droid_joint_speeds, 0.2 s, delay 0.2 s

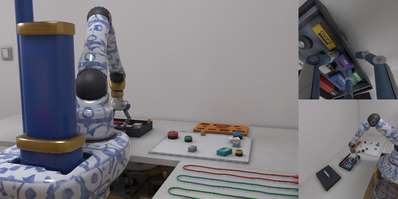R joints -21 39 -10 106 14 38 -116, 498 120 38, -2 4 -100, -48 88 5, 51, tips 0 -35 147, 26 15 146, -30 19 147. Torso joints 526. Base. Camera -862 -522 401, 93 32 -15, 33 -94 -1

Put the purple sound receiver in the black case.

[0.00, 0.00, 0.00, 0.00, 0.00, 0.00, 0.00, 0.55, 0.000, -0.018, 0.000, 0.026, 0.016, -0.002, -0.017, 0.006, 0.000, 0.000, 0.000, 0.000, 0.00]
